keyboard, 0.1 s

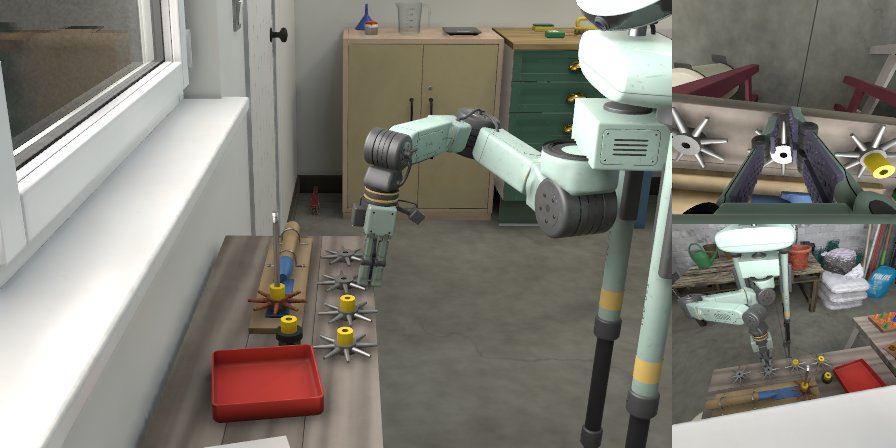R 63 623 1410, -12 99 -1, 10 0 -100, 13. Base. Camera 644, 0 35 94, 100 0 0

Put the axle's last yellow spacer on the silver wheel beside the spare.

> r5 z8
